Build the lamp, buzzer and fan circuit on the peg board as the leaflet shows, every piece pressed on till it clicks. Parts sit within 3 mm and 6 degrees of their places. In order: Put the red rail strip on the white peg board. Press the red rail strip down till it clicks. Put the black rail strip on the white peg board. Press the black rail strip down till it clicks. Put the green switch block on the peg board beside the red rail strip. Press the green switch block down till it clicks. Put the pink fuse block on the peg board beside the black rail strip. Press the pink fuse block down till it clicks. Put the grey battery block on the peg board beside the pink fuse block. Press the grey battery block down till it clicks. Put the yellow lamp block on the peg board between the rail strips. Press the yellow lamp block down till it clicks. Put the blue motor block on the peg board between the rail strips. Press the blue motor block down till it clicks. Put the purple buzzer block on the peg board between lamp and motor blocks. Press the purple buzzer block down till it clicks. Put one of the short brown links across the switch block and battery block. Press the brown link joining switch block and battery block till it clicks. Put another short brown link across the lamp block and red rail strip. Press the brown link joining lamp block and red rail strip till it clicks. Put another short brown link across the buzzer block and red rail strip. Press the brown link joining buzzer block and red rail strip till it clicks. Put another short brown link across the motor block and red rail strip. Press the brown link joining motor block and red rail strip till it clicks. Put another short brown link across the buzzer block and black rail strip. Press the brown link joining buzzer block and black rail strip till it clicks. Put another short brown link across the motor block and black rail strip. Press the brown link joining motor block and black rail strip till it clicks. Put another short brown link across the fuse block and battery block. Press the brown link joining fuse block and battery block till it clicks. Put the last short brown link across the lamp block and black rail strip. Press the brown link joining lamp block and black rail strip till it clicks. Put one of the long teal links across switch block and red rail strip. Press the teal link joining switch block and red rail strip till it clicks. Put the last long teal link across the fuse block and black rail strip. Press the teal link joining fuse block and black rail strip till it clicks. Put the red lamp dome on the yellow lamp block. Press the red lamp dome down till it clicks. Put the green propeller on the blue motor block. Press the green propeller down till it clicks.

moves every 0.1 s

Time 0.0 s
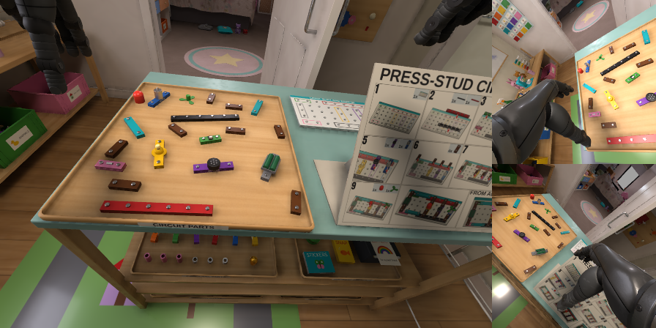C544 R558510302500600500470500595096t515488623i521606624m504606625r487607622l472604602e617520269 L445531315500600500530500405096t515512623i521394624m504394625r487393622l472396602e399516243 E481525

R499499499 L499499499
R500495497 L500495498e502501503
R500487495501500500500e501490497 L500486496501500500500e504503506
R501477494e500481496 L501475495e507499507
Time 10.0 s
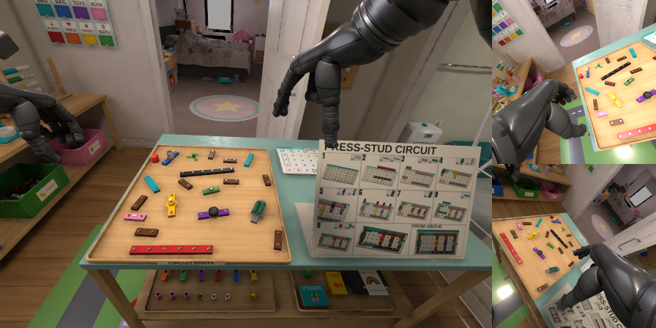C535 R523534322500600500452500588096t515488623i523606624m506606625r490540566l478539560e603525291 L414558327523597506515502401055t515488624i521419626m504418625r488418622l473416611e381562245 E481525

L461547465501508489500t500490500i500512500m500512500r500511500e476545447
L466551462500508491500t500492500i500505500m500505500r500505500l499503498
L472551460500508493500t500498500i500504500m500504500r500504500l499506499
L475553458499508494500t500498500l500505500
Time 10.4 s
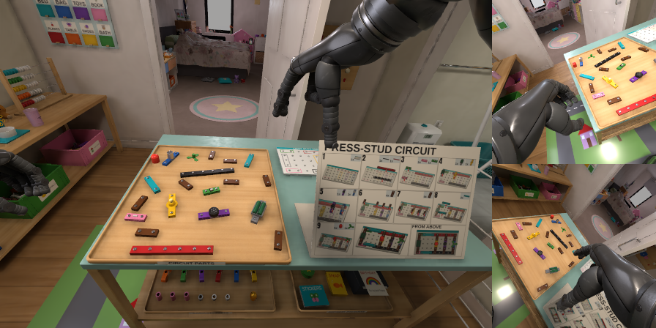C535 R523534322500600500452500588096t515488623i523606624m506606625r490540566l478539560e603525291 L402577315536593504505502400035t515478624i521428626m504428625r488427622l472422609e372579222 E481525

L480552457498508495500t500495499i500506499m500503499l500505500
R499501500t500503501i500494501m500497500 L485551456497508496500t500499500i500501500m500501500
R494507499500501500500t500505501i500492501m500495500 L490551456497508497500l500501500
R486516498500503500500i501493501 L494549458497509498500
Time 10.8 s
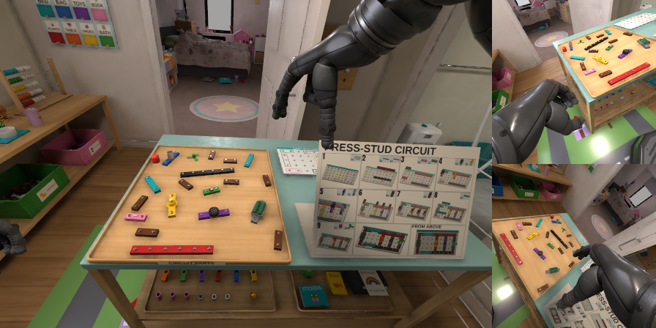C535 R522535322500600500452500588096t515489623i523602625m506605625r490540566l478539560e602525292 L394598297542591497494500400030t515475624i521432625m504430625r488429622l472427609e370583199 E481525

R475528498500505500500t500505501i501495500m500495500 L498549458496510498500
R466539499500507500500t500506500i500495500m500495500 L501549459497510498500
R460545498500508500500i500496500m500495500 L505548460498511498500e500484471
R458547497500509500500t500504500i500495500m500495500 L508548460498512499500e501486475
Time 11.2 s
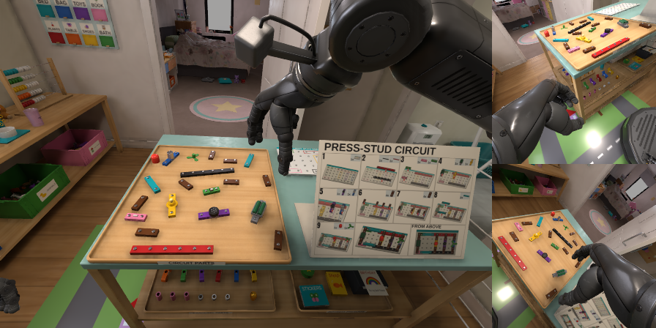C535 R509550322500600500461500592083t515498624i524593625m506597625r490540566l478539560e594526298 L394621278543589487478496402031t515477624i521430626m504430625r488429622l472427609e370578184 E481525

R457548497500509500500t500505500i500495500m501495500 L511549460499512498500e502490481
R458547497500509501500t500505500m501495500 L514548461500512498500
R459547497500509501500t500505500i500495500m500495500 L517548461502512497500
R458548497500509501500t500505500i500495500m500495500 L520548460503511497500
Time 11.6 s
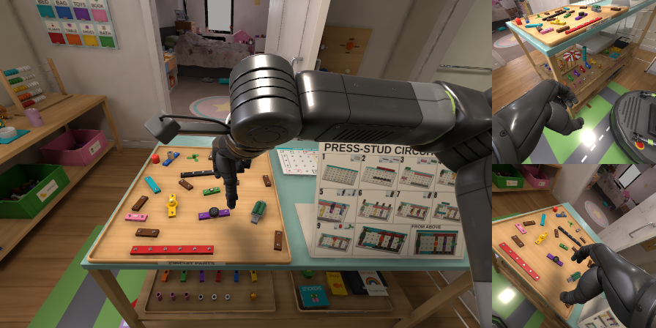C535 R491571321500600499473501596072t515503624i524588625m507591625r490540566l478539560e577527307 L399642262543588480462498408031t515477624i521430626m504430625r488429622l472427609e371576177 E481525

R458547498500509500500t500505500i500495500m500495500 L523548459504509496500
R459547497500509500500t500505500i500495500m500495500e446513513 L525547459505508496500
R459547497501510501500t500504500i500495500m500495500e443516509 L526547457507507497500
R460545498501511501500t500504500i500495500m500495500e445520506 L527546456508505498500
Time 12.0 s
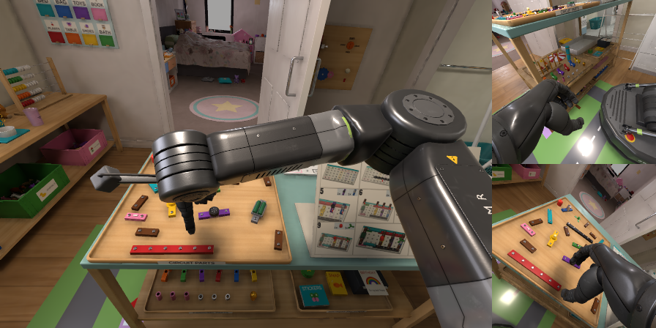C535 R475588320501600499484501599061t515508624i524582625m506586625r490540566l478539560e554532312 L408659247546587480452505412031t515477624i521430626m504430625r488429622l472427609e375580170 E481525

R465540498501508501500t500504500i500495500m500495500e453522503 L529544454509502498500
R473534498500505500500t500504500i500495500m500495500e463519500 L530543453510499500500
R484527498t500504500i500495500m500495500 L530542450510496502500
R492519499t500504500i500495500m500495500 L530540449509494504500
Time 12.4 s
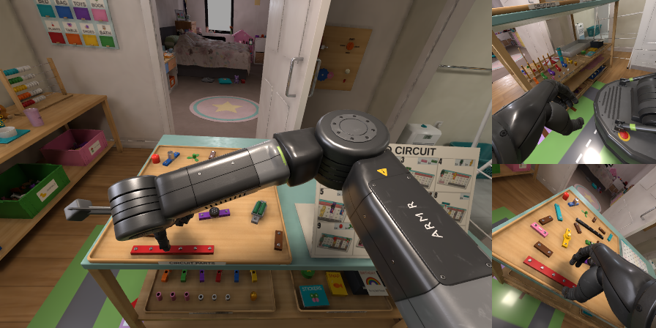C535 R462605319501600499494501600050t515513624i524576625m506580625r490540566l478539560e538541313 L420679228547588491451517414031t515477624i521430626m504430625r488429622l472427609e386589156 E481525

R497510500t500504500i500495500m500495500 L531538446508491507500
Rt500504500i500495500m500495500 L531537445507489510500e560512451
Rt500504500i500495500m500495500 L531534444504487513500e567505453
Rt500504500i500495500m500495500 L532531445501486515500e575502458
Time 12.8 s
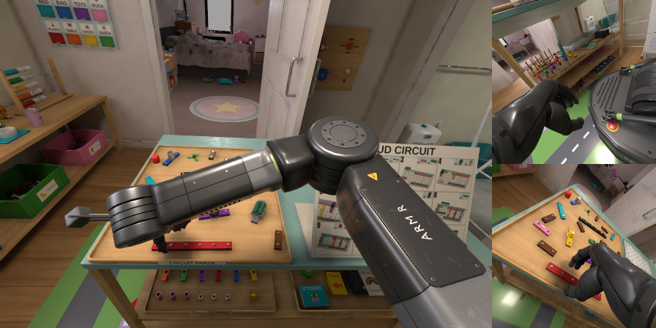C535 R460609320500600499494501600039t515517624i524570625m506573625r490540566l478539560e537543313 L431695207537593507461522410031t515477624i521430626m504430625r488429622l472427609e410595136 E481525

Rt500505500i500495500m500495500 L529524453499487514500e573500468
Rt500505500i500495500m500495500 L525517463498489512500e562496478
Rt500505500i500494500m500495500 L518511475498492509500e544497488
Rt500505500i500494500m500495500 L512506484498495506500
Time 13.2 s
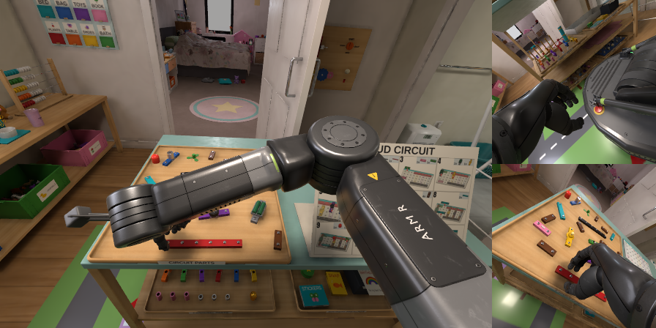C535 R460609320500600500494500600026t515523624i524562626m506566625r490540566l478539560e536543314 L442705188517598510476514404031t515477624i521430626m504430625r488429622l472427609e436594126 E481525

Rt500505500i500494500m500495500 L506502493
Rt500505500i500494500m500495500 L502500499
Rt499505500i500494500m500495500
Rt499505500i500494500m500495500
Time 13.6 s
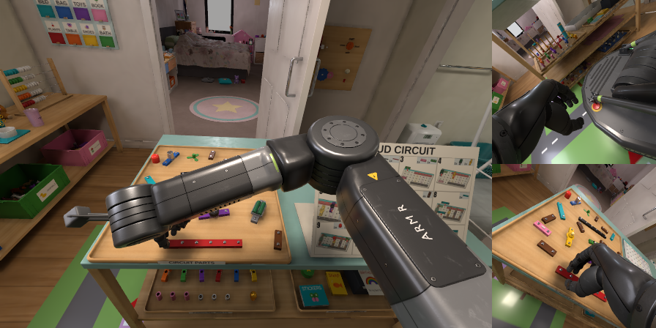C535 R460608319500600500494500600013t515529625i524555626m506560625r490540566l478539560e536543313 L444706186514599510477513404031t515477624i521430626m504430625r488429622l472427609e439593126 E481525

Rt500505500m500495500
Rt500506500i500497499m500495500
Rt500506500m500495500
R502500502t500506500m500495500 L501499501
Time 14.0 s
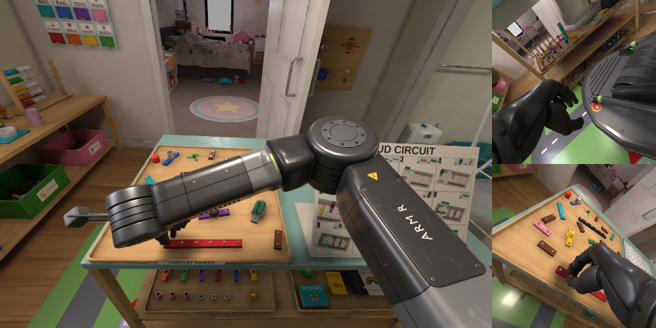C535 R460608319500600500494500600001t515536625i524550625m506554626r490540566l478539560e536543313 L443706186514598510477513404031t515477624i521430626m504430625r488429622l472427609e439593126 E481525

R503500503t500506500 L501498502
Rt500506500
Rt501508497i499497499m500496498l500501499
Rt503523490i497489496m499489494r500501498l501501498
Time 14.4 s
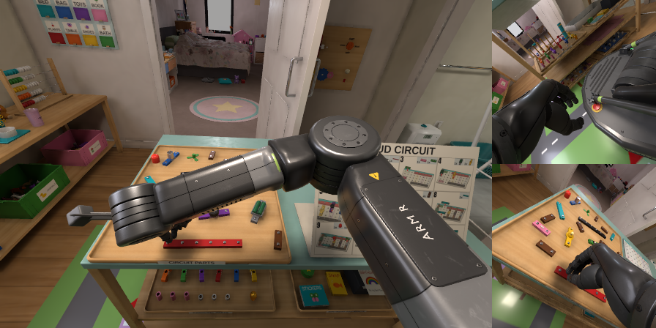C535 R460609320500600500494500600000t515541625i524551625m506551626r490540566l478539560e537543314 L444705187514598510477513404031t515477624i521430626m504430625r488429622l472427609e439593126 E481525

Rt503525488i496487495m498487493r500500497l501501497
R502499500t502521490i497490495m498490494r500500498
R506494502t501509495i499498498m498498497l501500500
R512490504t500492499i501512501m499511500r500500502l500500501
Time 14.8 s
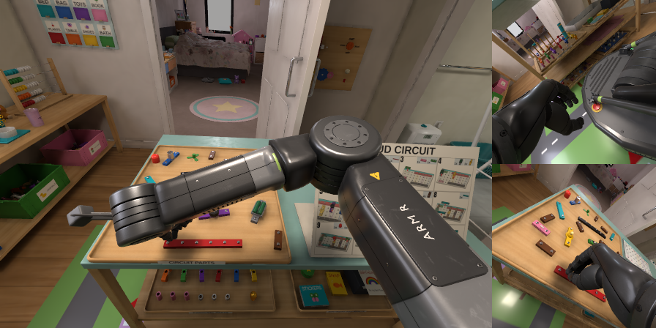C535 R461608320500600500494500600000t515545623i524550625m505549624r490540564l479540557e538542314 L444705186514598510477513404031t515477624i521430626m504430625r488429622l472427609e439593126 E481525

R525491507t500479501i500519501m500519501l500500502
R535496509t500479502m500519502e535494503
R537500510t499486501i500511500e536496502
R532503509i500504500r500500501l500499501e532499501
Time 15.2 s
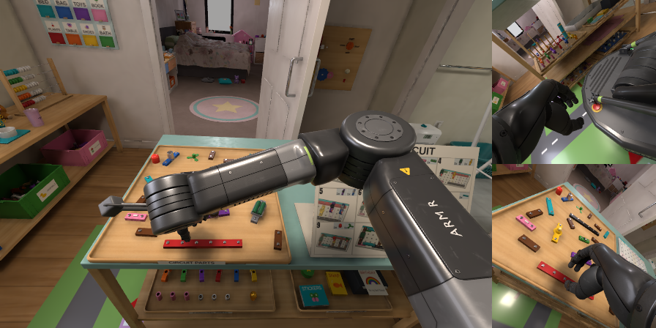C535 R471606323500600500494500600026t515526624i524567626m506568625r490540565l479540559e550540315 L444705187514598510477513404031t515477624i521430626m504430625r488429622l472427609e439593126 E481525

R521507506500500500500t500499500e521503501 L500500500
R511509503i499500500m501499500
hold
R501502501
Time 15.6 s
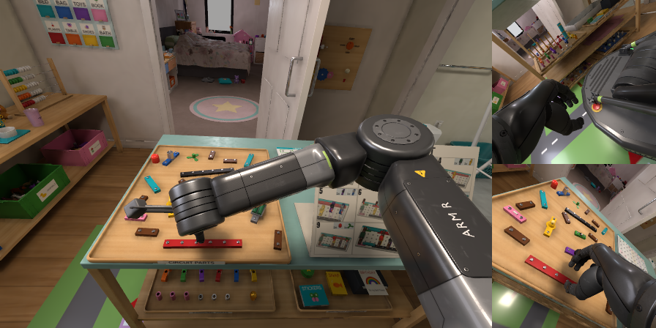C535 R479609325500600500494500600031t515524624i524570626m506570626r490540566l479539560e556542315 L443705186514598510477513404031t515477624i521430626m504430625r488429622l472427609e439593126 E481525

hold
hold
R500500500
R500505500
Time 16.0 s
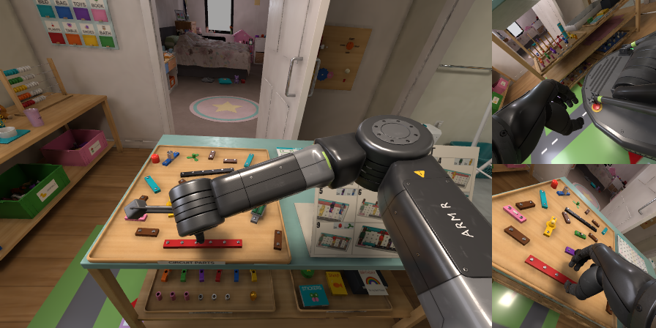C535 R479609325500600500494500600031t515524624i524570626m507569626r490540566l479539560e556542315 L444705186514598510477513404031t515477624i521430626m504430625r488429622l472427609e439593126 E481525

R500512500
R501519500
R501522501
R501519501
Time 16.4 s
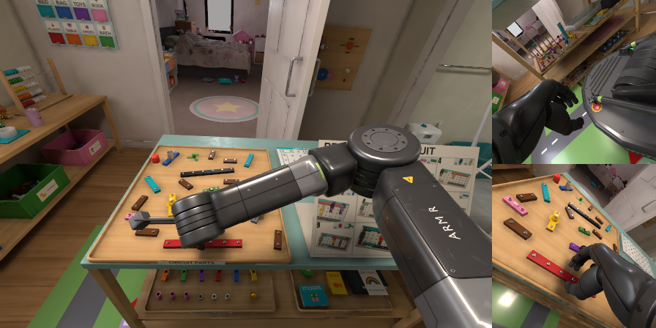C535 R479616325500600500494500600031t515524624i524570626m507569626r490540566l479539560e555546316 L444705186514598510477513404031t515477624i521430626m504430625r488429622l472427609e439593126 E481525

R500514501t500502501i500496500m500496500
R500508500t500504501i500494500m500494500
R500505500t500504500i500494499
Rt500506500i500494500m500494500
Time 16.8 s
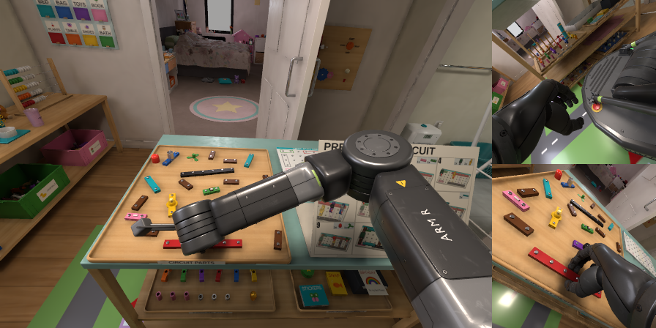C535 R478620325500600500494500600022t515527625i524564626m507564626r490540566l479539560e554549316 L444705186514598510477513404031t515477624i521430626m504430625r488429622l472427609e439593126 E481525

Rt500506500i500494500m500494500
Rt500505500m500494500
Rt500505498i500498499m500497498
Rt501514495i499495497m499494496r500501498l500501498
R501500501t502523492i498491496m499491495r500500497l501500497
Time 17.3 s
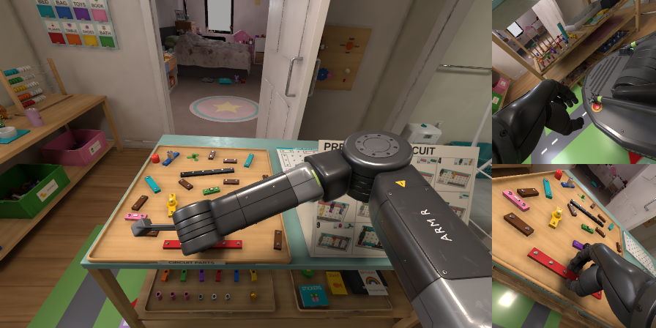C535 R478620325500600500494500600016t515529624i524561625m507560625r490540566l479539559e554549316 L444705186514598510477513404031t515477624i521430626m504430625r488429622l472427609e439593126 E481525

Rt502524492i498489496m499489495r500500497l501500497
Rt502522492r500500497l501501497
Rr500500497l501500497
Rr500500497l500500498
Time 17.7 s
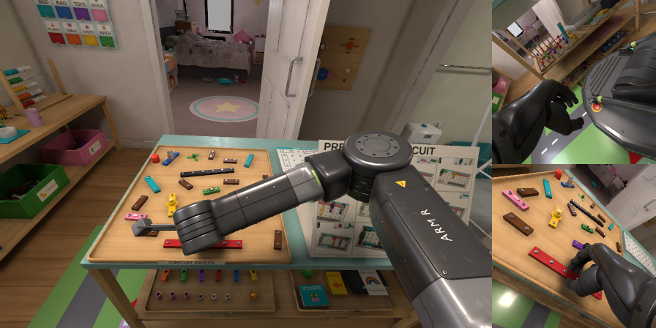C535 R479620325500600500494500600015t515531624i523561625m506560625r490540562l479540556e554549316 L444705186514598510477513404031t515477624i521430626m504430625r488429622l472427609e439593126 E481525

Rr500500497l500500498
R501494500e500493499
R501483500r500501497l500501498
R507470501501498500500
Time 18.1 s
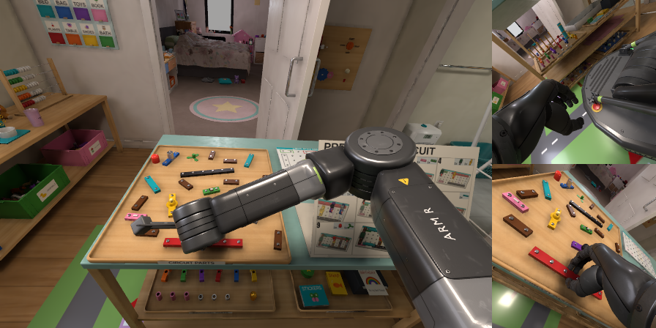C535 R479619325500600500494500600014t516531624i523561625m506560625r491540559l479540554e555546316 L444705186514598510477513404031t515477624i521430626m504430625r488429622l472427609e439593125 E481525

R520459502501496500500
R535459502500489500500r499501499l500501499e551476489
R549467503499479500500
R554476503500475500500
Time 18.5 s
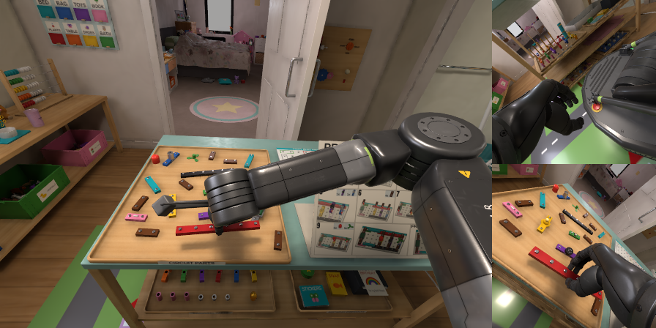C535 R491602326500600500478500598014t516531624i523561625m506560625r490541557l478541552e575539312 L444706187514598510477513404031t515477624i521430626m504430625r488429622l472427609e439594126 E481525

R551484503500478500500r500501499l500501499
R540488502500483500500
R528491502500488500500
R516494502500493500500
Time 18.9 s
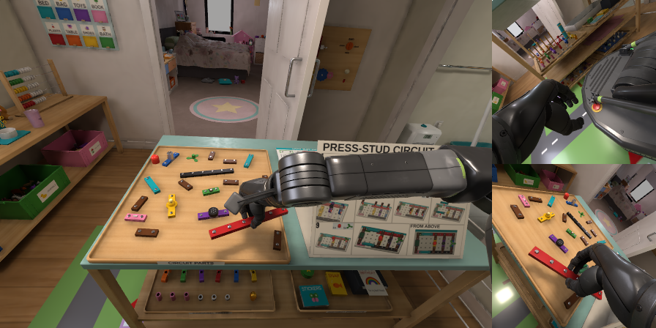C535 R508597326499600501454499589014t516531624i523561625m506560625r490542556l478542551e599542301 L443706187514598510477513404031t515477624i521430626m504430625r488429622l472427609e438594126 E481525

R507498502
R501500501
hold
hold
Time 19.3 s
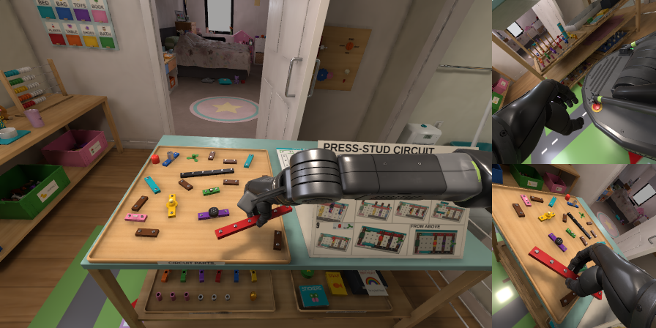C535 R510596327499600501452499588014t516531624i523561625m506560625r490542556l478542551e602542299 L443706187514598510477513404031t515477624i521430626m504430625r488429622l472427609e438594126 E481525

hold
hold
R499500501
hold
R499500501t501521492r500501500
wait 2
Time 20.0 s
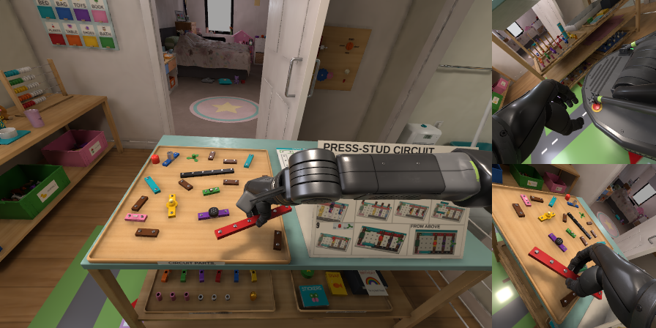C535 R510597327499600501452499588014t515531624i523561625m506560625r490543556l478542551e601542299 L443706187514599510477513404031t515477624i521430626m504430625r488429622l472427609e438594126 E481525

B500502499
B501507495
B503514490
B505522484
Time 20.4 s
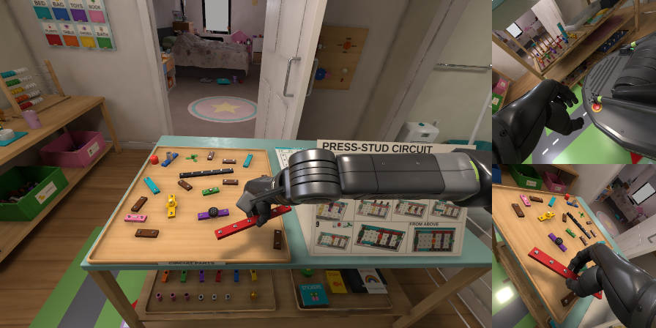C535 R510597327499600501452499588014t515531624i523561625m506560625r490543556l478542551e600542299 L443705187514599510477513404031t515477624i521430626m504430625r488429622l472427609e437594126 E481525

B507530479
B508537474
B509542470
B511548465
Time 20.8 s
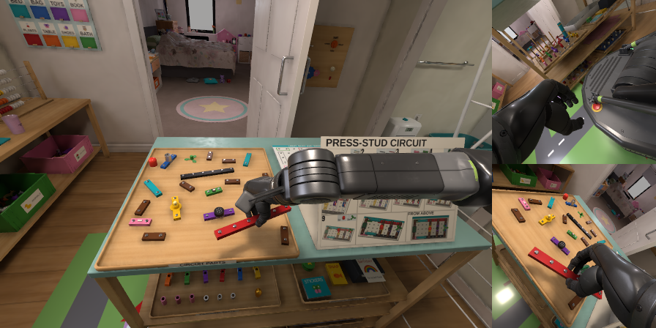C535 R510597327499600501452499588014t515531624i523561625m506560625r490543556l478542551e601542299 L443706187514599510477513404031t515477624i521430626m504430625r488429622l472427609e438594126 E481525

B513553461
B514558458
B514562455
B515566453
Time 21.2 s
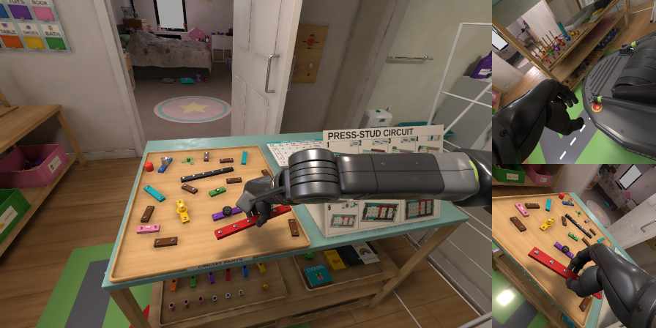C535 R510597327499600501452499588014t515531624i523561625m506560625r490543556l478542551e601542299 L443706187514599510477513404031t515477624i521430626m504430625r488429622l472427609e438594126 E481525

B516567451
B517568451
B517569450
B517569450
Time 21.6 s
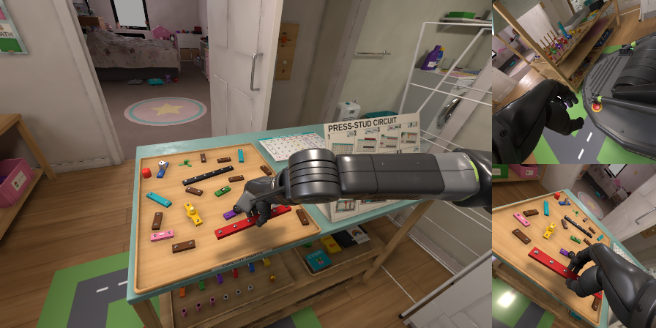C535 R510597327499600501452499588014t515531624i523561625m506560625r490543556l478542551e599542297 L443706187514598510477513404031t515477624i521430626m504430625r488429622l472427609e433594127 E481525

B517568450
B516567451
B515565453
B515562456
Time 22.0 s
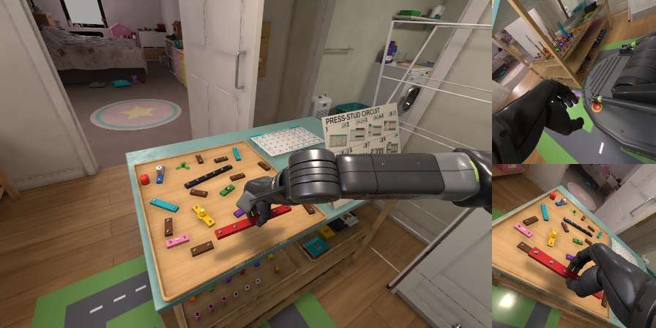C535 R510597327499600501452499588014t515531624i523561625m506560625r490543556l478542551e601542300 L443706187514598510477513404031t515477624i521430626m504430625r488429622l472427609e438594126 E481525

B514557459
B512552462
B510546467
B509541470
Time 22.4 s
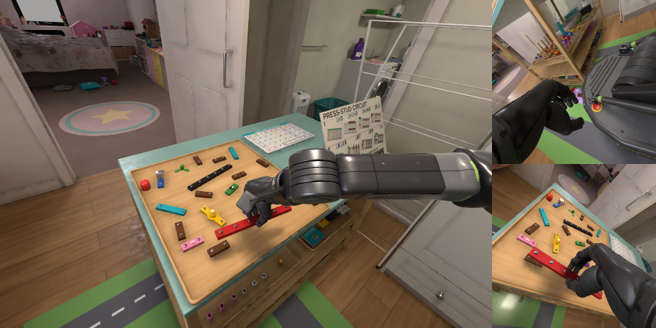C535 R510597327499600501452499588014t515531624i523561625m506560625r490543556l478542551e602542299 L444706187514598510477513404031t515477624i521430626m504430625r488429622l472427609e439594126 E481525

B508535474
B506528480
B504521485
B502512491
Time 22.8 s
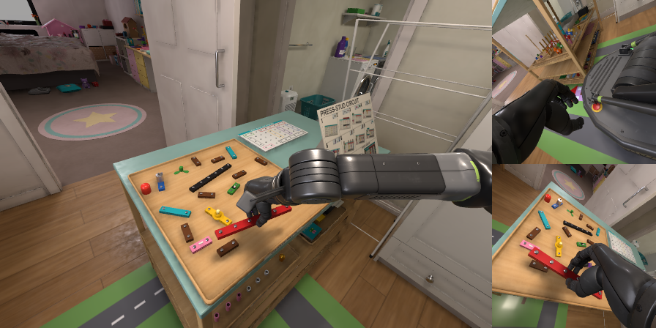C535 R510596327500600501452499588014t515531624i523561625m506560625r490543556l478542551e602542299 L444706187515598510477513404031t515477624i521430626m504430625r488429622l472427609e439594126 E481525

B501506496
B501505495
B502509488
B504517478
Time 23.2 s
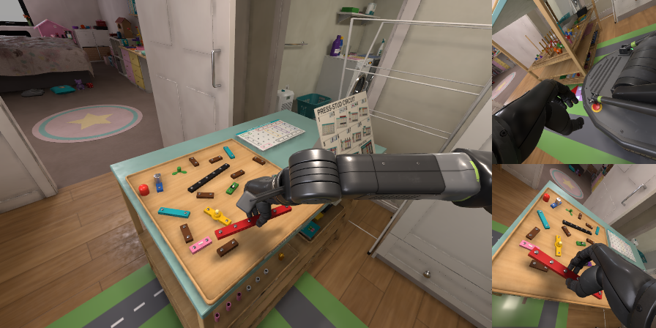C535 R510597327499600501452499588014t515531624i523561625m506560625r490543556l478542551e600542299 L443705186514599510477513404031t515477624i521430626m504430625r488429622l472427609e437594126 E481525

B507526468
B509533460
B510539451
B511544444
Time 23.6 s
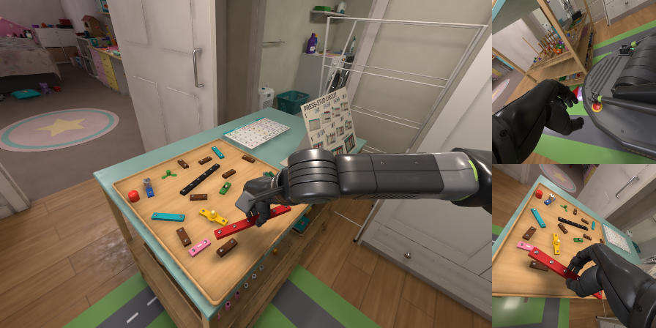C535 R510597327499600501452499588014t515531624i523561625m506560625r490543556l478542551e601542300 L443706187514599510477513404031t515477624i521430626m504430625r488429622l472427609e438594126 E481525

B514549437
B516554430
B517557427
B517561423
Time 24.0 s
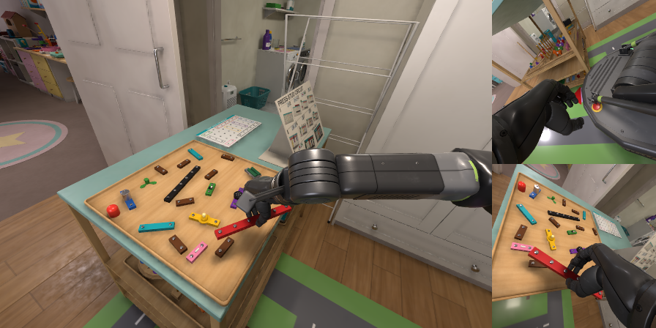C535 R510597327499600501452499588014t515531624i523561625m506560625r490543556l478542551e601542300 L443706187514599510477513404031t515477624i521430626m504430625r488429622l472427609e438594126 E481525

B518562421
B518562420
B519563419
B519563419
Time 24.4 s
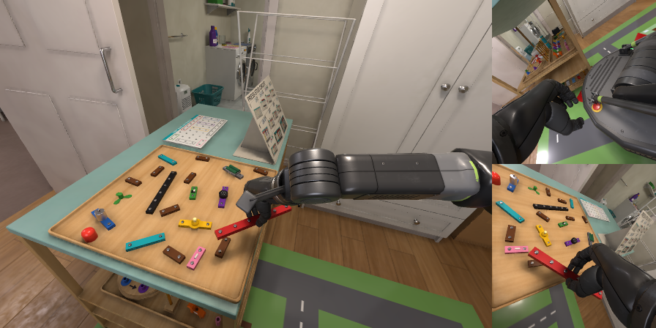C535 R510597327499600501452499588014t515531624i523561625m506560625r490543556l478542551e601542300 L443706187514599510477513404031t515477624i521430626m504430625r488429622l472427609e438594126 E481525

B518561422
B517559425
B515553431
B514549436
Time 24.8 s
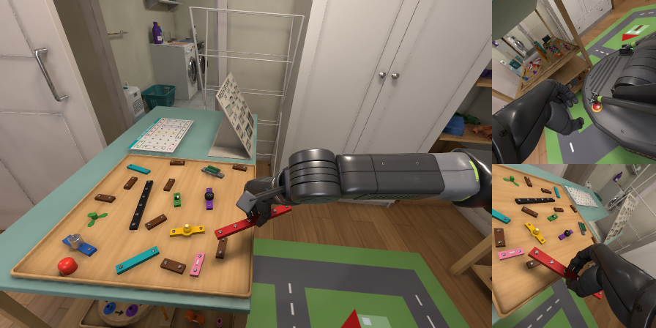C535 R510596327500600501452499588014t515531624i523561625m506560625r490543556l478542551e602542300 L444706187514598510477513404031t515477624i521430626m504430625r488429622l472427609e439594126 E481525

B512545443
B511540449
B509533457
B507526466
